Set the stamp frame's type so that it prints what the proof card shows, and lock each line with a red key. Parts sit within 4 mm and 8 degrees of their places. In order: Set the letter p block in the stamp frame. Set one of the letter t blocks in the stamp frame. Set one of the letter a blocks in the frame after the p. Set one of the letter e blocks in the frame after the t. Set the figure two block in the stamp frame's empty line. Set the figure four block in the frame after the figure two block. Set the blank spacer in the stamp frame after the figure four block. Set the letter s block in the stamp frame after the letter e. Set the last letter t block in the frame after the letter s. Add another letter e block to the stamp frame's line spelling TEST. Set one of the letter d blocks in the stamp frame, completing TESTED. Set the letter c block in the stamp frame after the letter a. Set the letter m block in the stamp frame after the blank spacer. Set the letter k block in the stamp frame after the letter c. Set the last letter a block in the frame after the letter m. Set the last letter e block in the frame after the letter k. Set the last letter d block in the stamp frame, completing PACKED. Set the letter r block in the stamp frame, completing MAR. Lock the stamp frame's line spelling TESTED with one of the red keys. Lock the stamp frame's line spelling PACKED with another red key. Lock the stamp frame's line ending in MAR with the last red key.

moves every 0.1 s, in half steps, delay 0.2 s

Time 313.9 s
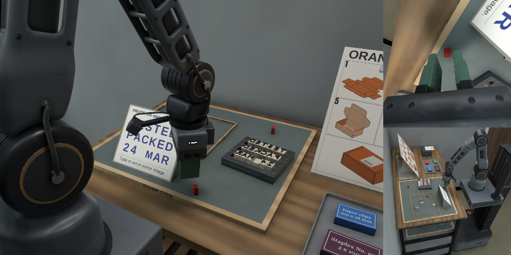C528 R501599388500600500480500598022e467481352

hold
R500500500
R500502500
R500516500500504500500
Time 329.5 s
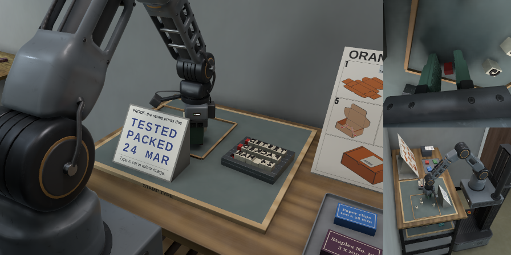C528 R506609439500600501495499600023e478500386

hold
hold
R500502500500500500495
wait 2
R500482500
R503462497500504500500
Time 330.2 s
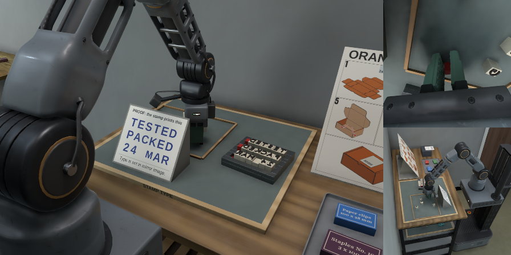C528 R506609439500600500495500600013e478500386

R516448482500518500500
R535450464500536500500
R556466443499558501500
R570486428499574501500
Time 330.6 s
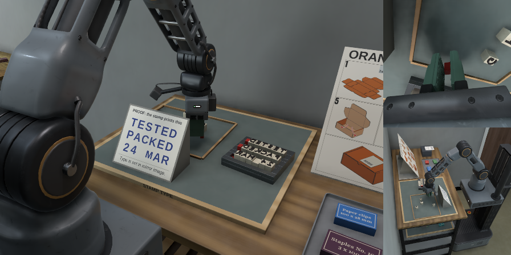C528 R508601437500600501504499600013e477495380

R567498431499570499500
R552502445499556499500
R531506468499534499500
R513510488499514499500
